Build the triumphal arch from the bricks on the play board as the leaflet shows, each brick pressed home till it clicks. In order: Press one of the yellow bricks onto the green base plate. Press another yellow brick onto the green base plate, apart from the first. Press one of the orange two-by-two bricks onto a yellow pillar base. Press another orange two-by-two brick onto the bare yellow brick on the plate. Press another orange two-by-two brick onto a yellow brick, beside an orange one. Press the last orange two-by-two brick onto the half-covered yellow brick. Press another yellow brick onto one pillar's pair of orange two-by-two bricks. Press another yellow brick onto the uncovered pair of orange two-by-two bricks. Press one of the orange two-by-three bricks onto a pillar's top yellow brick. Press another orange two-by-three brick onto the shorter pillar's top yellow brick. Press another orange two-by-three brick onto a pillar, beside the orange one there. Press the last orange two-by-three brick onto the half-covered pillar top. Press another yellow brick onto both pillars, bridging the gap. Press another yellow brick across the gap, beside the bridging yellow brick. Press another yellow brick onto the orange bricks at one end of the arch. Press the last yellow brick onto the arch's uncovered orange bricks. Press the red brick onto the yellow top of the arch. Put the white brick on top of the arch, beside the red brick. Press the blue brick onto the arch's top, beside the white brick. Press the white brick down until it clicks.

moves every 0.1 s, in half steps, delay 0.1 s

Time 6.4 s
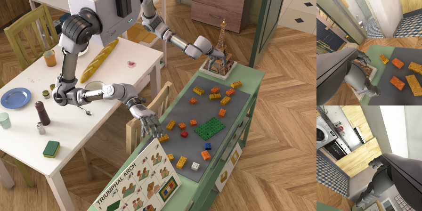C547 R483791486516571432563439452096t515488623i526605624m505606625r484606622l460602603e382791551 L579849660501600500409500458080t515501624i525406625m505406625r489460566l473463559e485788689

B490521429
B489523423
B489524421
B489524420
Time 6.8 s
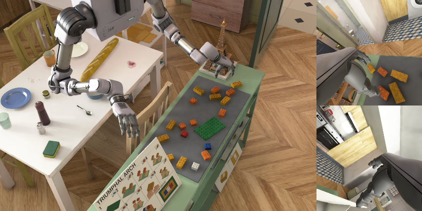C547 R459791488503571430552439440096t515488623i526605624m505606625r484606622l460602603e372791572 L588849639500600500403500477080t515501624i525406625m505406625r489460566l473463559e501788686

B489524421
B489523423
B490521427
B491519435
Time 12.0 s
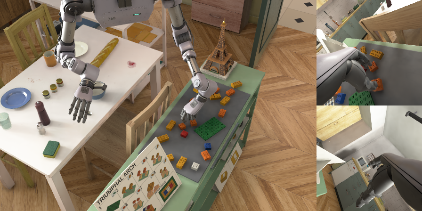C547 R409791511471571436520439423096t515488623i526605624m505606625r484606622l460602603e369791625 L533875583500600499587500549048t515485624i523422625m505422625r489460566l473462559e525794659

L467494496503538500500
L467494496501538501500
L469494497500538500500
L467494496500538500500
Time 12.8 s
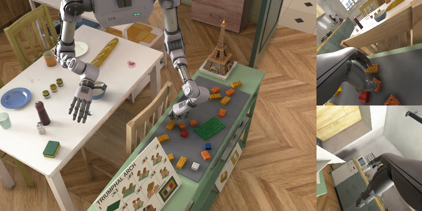C547 R409791511471571436520439423096t515488623i526605624m505606625r484606622l460602603e369791625 L519873582500600499600500495048t515485624i523422625m505422625r489460566l473462559e512797645

L467496496500538500500
L466498497501538501500
L469500497503534500500
L475500497501530499500
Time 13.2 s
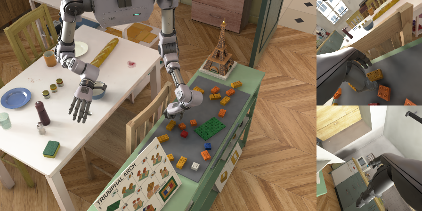C547 R408791511471571436520439423096t515488623i526605624m505606625r484606622l460602603e369791625 L512872581500600500594500467048t515485624i523422625m505422625r489460566l473462559e504797638

L482504499500522500500
L489508500500514500500
L494514500
L499516499
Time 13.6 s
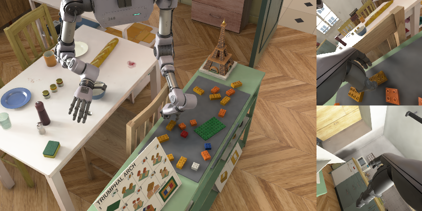C547 R409791511471571436520439423096t515488623i526605624m505606625r484606622l460602603e369791625 L508873581500600500587500452048t515485624i523422625m505422625r489460566l473462559e499796633

L501512499
L501506499
L500504500
hold
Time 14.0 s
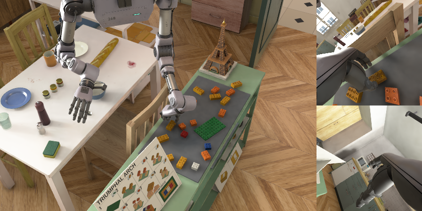C547 R409791511471571436520439423096t515488623i526605624m505606625r484606622l460602603e369791625 L508875581500600500587500451048t515485624i523422625m505422625r489460566l473462559e499796632

hold
hold
L501514496500502500500
L503526492
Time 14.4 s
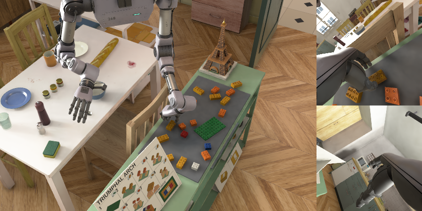C547 R408791511471571436520439423096t515488623i526605624m505606625r484606622l460602603e369791625 L508876581500600500587500451048t515485624i523422625m505422625r489460566l473462559e499796632

L503522492
L501510496
L500504500
hold
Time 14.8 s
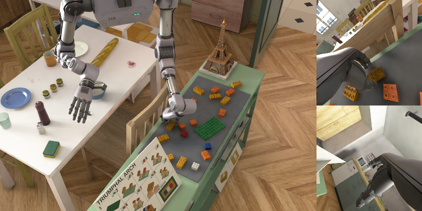C547 R408791511471571436520439423096t515488623i526605624m505606625r484606622l460602603e369791625 L508880580500600500587500450048t515485624i523422625m505422625r489460566l473462559e501795628

hold
hold
L500508500t500498500i500502500m500501500
L499516499t500495500i500505500m500505500
L499518499
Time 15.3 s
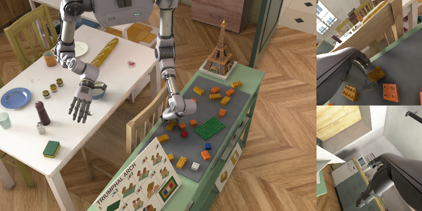C547 R408791511471571436520439423096t515488623i526605624m505606625r484606622l460602603e369791625 L508881579500600500587500450046t515484624i523423625m505422625r489460566l473462559e501795628

L500514500t500495500i500505500m500504500
L500512500t500496500i500505500m500504500
L500508500t500496500i500505500m500504500
Lt500496500i500505500m500504500
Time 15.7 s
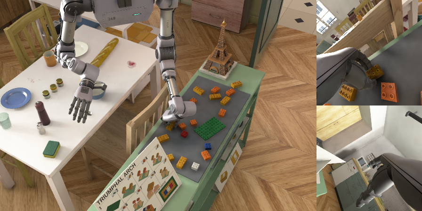C547 R409791511471571436520439423096t515488623i526605624m505606625r484606622l460602603e369791625 L508884579500600500587500450034t515478624i523429625m505428625r489460566l473462559e502795626

Lt500496500i500505500m500504500
Lt500496500i500501500m500504500
Lt500501500m500504500
L500498500t501491498i500505499m500503499
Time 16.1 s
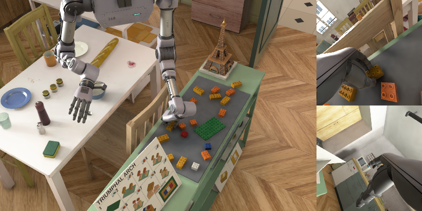C547 R408791511471571436520439423096t515488623i526605624m505606625r484606622l460602603e369791625 L508884579500600500587500450029t515476625i522432626m505432625r489460566l473462559e502795626

L500494500t503474492i499514496m500510496r500500497l500500498
L507484499500494500500t505459482i498521493m500517492
L517472497500488500500t505457480i498523492m500519491r500500497l500500497
L530464493500480500500i498524491m500520491r500500497
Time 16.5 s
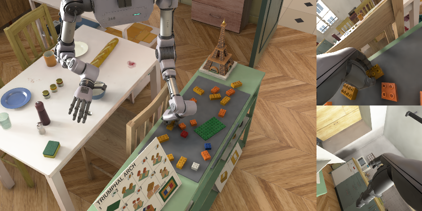C547 R408791511471571436520439423096t515488623i526605624m505606625r484606622l460602603e369791625 L509882579500600500588500453025t515473624i522433625m505433625r489460564l473462558e502795627

L538460490500472500500r500500497l500500498
L548464489500464500500r500500497l500500498
L551470489500460500500r500500497l500500498
L552480487500462500500
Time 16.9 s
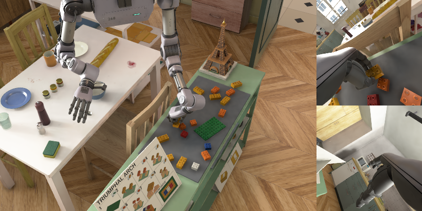C547 R408791511471571436520439423096t515488623i526605624m505606625r484606622l460602603e369791625 L518874577501600500596499474025t514473624i522433625m505433625r489460560l473462555e508796633

L551486486500462500500m500521490r500499497l500499498
L552490487499460501500
L551494489499460501500
L551500489500460500500t507459480r500499499l500499498
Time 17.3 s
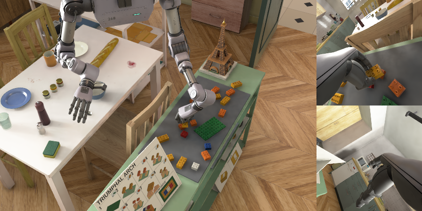C547 R409791511471571436520439423096t515488623i526605624m505606625r484606622l460602603e369791625 L530871574500600500600500506025t514473624i522433625m505433625r488459557l473461553e522795639

L552504487500460500500
L552506487500460500500
L552508487500462500500
L552512487499462499500
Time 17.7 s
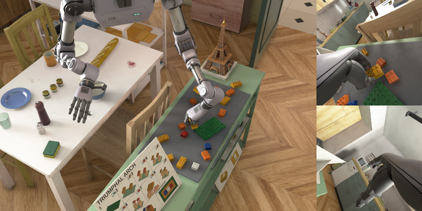C547 R409791511471571436520439423096t515488623i526605624m505606625r484606622l460602603e369791625 L540872571500600501595500531025t514473624i522433625m505433625r488458556l472461551e528794641

L549516487497462500500
L545520489499464501500
L541520490500468500500
L530522493499478499500
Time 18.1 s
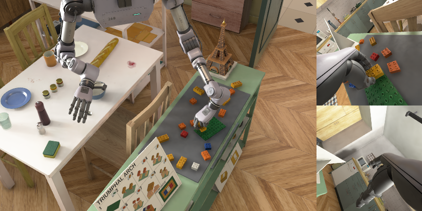C547 R409791511471571436520439423096t515488623i526605624m505606625r484606622l460602603e369791625 L550876569499600500583500556025t514473624i522433625m505433625r488458556l472461551e535792641

L517524497499486499500
L508520497
L503512497
L500506500
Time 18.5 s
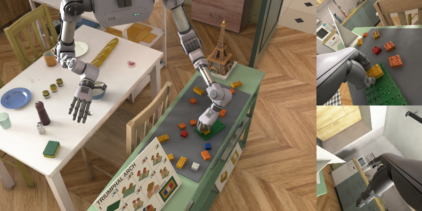C547 R408791511471571436520439423096t515488623i526605624m505606625r484606622l460602603e369791625 L553880568500600500578500563025t514473624i522433625m505433625r488458556l472461551e536791639

hold
hold
L500500500
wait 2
L500504494501498501500
L500506492501498504500
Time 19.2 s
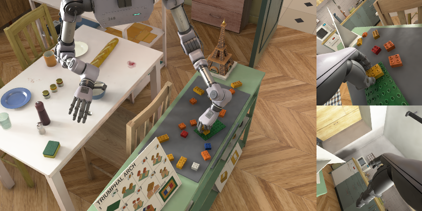C547 R408791511471571436520439423096t515488623i526605624m505606625r484606622l460602603e369791625 L553880568500600500578500563025t514473624i522433625m505433625r488458556l472461551e536791638

L501506493
L501506499
L501504499
hold
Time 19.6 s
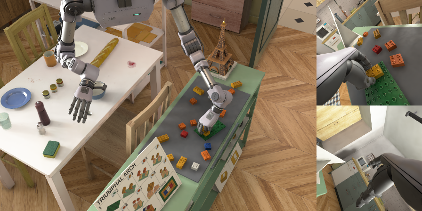C547 R409791511471571436520439423096t515488623i526605624m505606625r484606622l460602603e369791625 L553882567498600501577501564025t514473624i522433625m505433625r488458556l472461551e536791635

L503500500
L501500504
L499500504
L494502503
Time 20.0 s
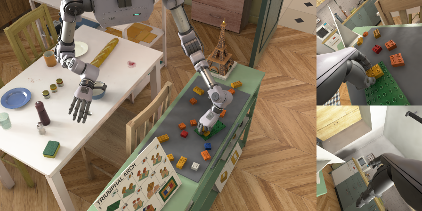C547 R408791511471571436520439423096t515488623i526605624m505606625r484606622l460602603e369791625 L554882567498600500577501564025t514473624i522433625m505433625r488458556l472461551e537791635

L496502499
L496502496
L499502496
L501502496
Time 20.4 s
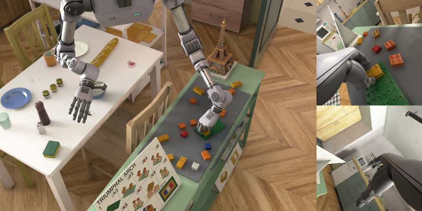C547 R409791511471571436520439423096t515488623i526605624m505606625r484606622l460602603e369791625 L553882567498600501577501564025t514473624i522434625m505433625r488458556l472461551e536791635

L501504499
L499508501
L497514503500500500500
L497520506
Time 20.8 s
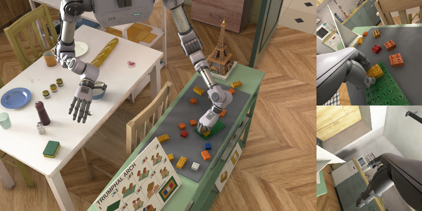C547 R409791511471571436520439423096t515488623i526605624m505606625r484606622l460602603e369791625 L554882567498600501577501563025t514473624i522433625m505433625r488458556l472461551e536791635

L496524507
L497526508503500500500
L497524508
Lt506458480m500519492r500499500l500499500
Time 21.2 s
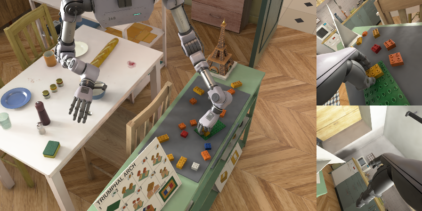C547 R409791511471571436520439423096t515488623i526605624m505606625r484606622l460602603e369791625 L554883567498600501577501563025t515473624i522434625m505434624r488458556l472461551e536790633

hold
hold
L499510504t502477493i499512497m500510497
L499502501500500500500t501500500i500501500m500501500r500501500l500501500
L500500500t500501500i500499500m500500499
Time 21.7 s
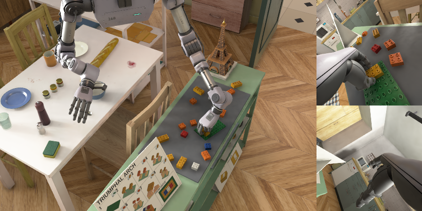C547 R409791511471571436520439423096t515488623i526605624m505606625r484606622l460602603e369791625 L553883567498600501577501563025t514474624i522434625m505434624r488457556l472460551e536791634

L501500501m500499500
L501496501t500499500i500499500
L500490500t500500499i500499500m500499500
L500482500t500504499i500495500m500496500
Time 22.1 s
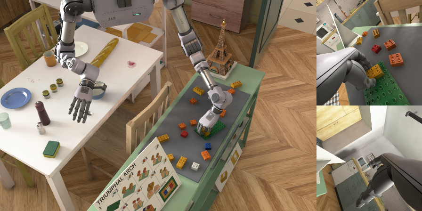C547 R408791511471571436520439423096t515488623i526605624m505606625r484606622l460602603e369792625 L553883567498600501577501563030t514477624i522432625m505432624r488458556l472461551e537791634

L500478503t500508500i501492500m500490501r500501505l500501504
L501474516t500509500i501491500m500489501r500502506l500502505
L500472534500498500500t501505501m500493501r500501507l500501506
L500474559m500498500r500501505l500501505
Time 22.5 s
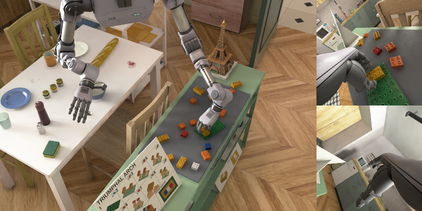C547 R408791511471571436520439423096t515488623i526605624m505606625r484606622l460602603e369791625 L553878568498600501577501563045t514483624i523425625m505423625r489459560l473462554e537791639

L499478581500496500500m500501500r500500504l500500503
L499482598500496500500
L500486607500496500500l500500501
L500490607500496500500
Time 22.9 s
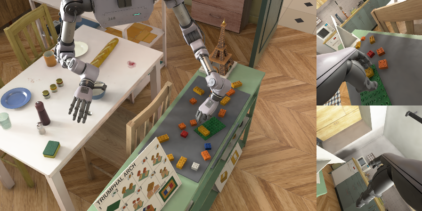C547 R408791511471571436520439423096t515488623i526605624m505606625r484606622l460602603e369791625 L553873584498600501576500565049t515485624i523422625m505422625r489460565l473462559e540788660

L499492609500496500500
L499496606500496500500
L499500609500496500500
L500502607499494499500
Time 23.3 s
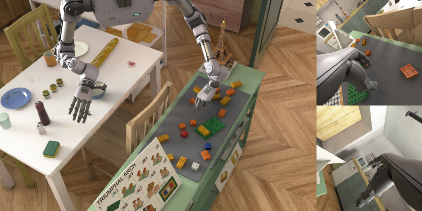C547 R408791511471571436520439423096t515488623i526605624m505606625r484606622l460602603e369791625 L553871607499600501574500567049t515485624i523422625m505422625r489460566l473463560e546778681

L500506607
L500510610500496500500
L499514606500496500500
L500516596500496500500
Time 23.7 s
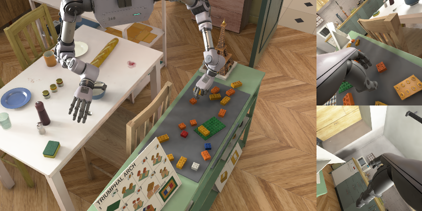C547 R409791511471571436520439423096t515488623i526605624m505606625r484606622l460602603e369791625 L553872630500600500572500570049t515485624i523422625m505422625r489460566l473463560e551764694

L499520583500496500500
L502526561
L499530541
L497524517
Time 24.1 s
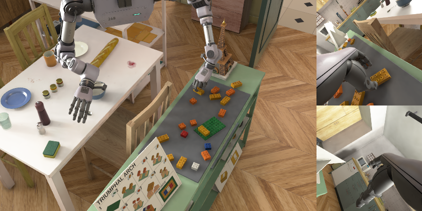C547 R409791511471571436520439423096t515488623i526605624m505606625r484606622l460602603e369791625 L553877648500600500570500572049t515485624i523422625m505422625r489460566l473463560e551759699

L500514506
hold
hold
hold
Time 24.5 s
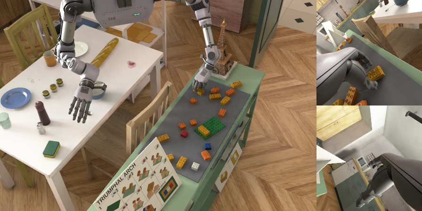C547 R408791511471571436520439423096t515488623i526605624m505606625r484606622l460602603e369791625 L553880650500600500570500572049t515485624i523422625m505422625r489460566l473463560e549762698

L500506494t500498500i500502500m500501500
L500510492500502500500t500495500i500505500m500505500
L500514494
L501516499t500495500i500505500m500504500
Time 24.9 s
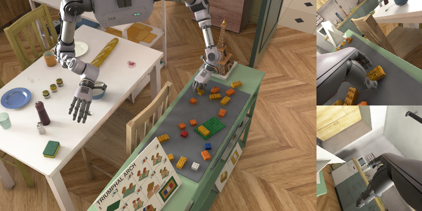C547 R408791511471571436520439423096t515488623i526605624m505606625r484606622l460602603e369791625 L553881649500600500570500571043t515483625i523425625m505425625r489460566l473463560e549763698

L500516500t500496500i500505500m500504500
L500512500t500496500i500505500m500504500
L500506500t500496500i500505500m500504500
L500504500t500495500i500505500m500504500
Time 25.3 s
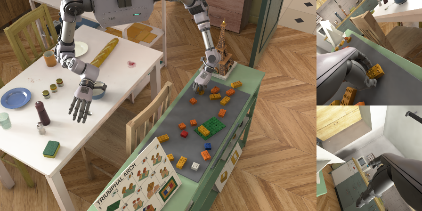C547 R408791511471571436520439423096t515488623i526605624m505606625r484606622l460602603e369791625 L553884649500600500570500571031t515477625i522431625m505430625r489460566l473463560e547766696

Lt500495500i500505500m500504500
Lt499500500i500499500m500504500
L501498501t500491498i500505499m500503499
L501494501t502473491i499513496m500510496r500500498l500500498
L500486500t505459482i498521493m500517492r500500497
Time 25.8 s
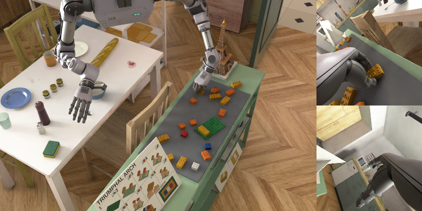C547 R408791511471571436520439423096t515488623i526605624m505606625r484606622l460602603e369791625 L553884649500600500570500571029t515476625i522432626m505433625r489460566l473463560e547766696

L500476497t506457480i498523492m500520491l500500497
L504468484t506458480i498524491m500521490r500500497
L508466469500502500500r500500497l500500498
L517468443l500500498
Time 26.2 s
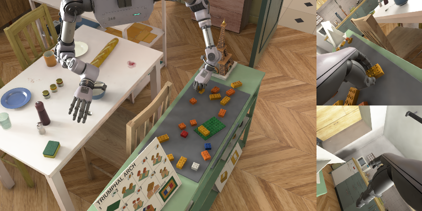C547 R408791511471571436520439423096t515488623i526605624m505606625r484606622l460602603e369791625 L553880648500600500570500571025t515473624i522433625m505433625r489460563l473463557e549762698

L521470425500504500500r500500497l500500498
L527476411500506500500
L528482401r500499497l500499498
L528488398500504500500
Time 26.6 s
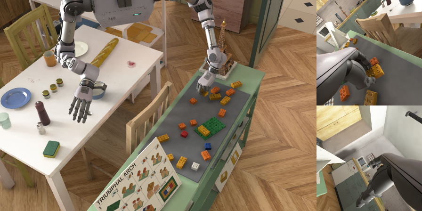C547 R409791511471571436520439423096t515488623i526605624m505606625r484606622l460602603e369791625 L558874633500600501572500569025t515473624i522433625m505433625r489460559l473463555e554763693

L527494400499504499500
L529498400499506499500r500499499l500499498
L529504400500506500500
L529508400500504500500
